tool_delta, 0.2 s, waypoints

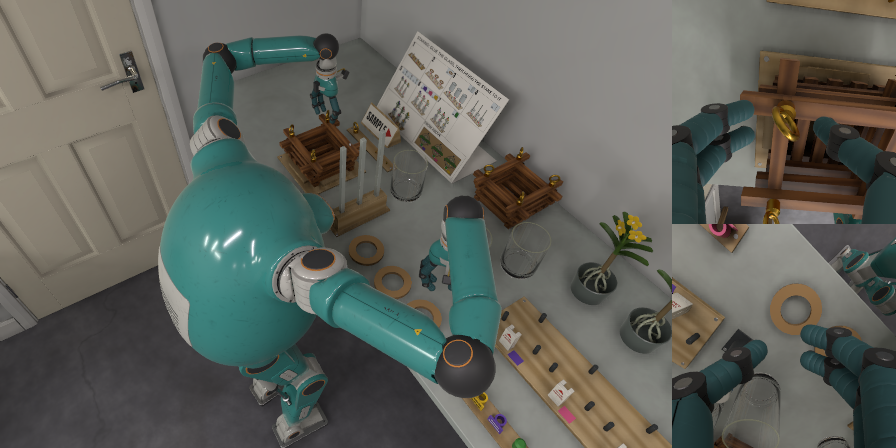R 245 972 619, 0 100 -1, -97 0 23, 25, tips 0 -22 146, 12 21 147, -12 20 146. L -21 1041 1287, 0 100 0, 58 0 -81, 46, tips 0 32 145, 12 -31 146, -12 -31 146. Base. Camera 1178, 1 78 63, 100 -1 0

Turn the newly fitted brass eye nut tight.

R500500500500500500499t500501500i500500500m500500500 L500502499500500445501t500501500i500500501m500500500
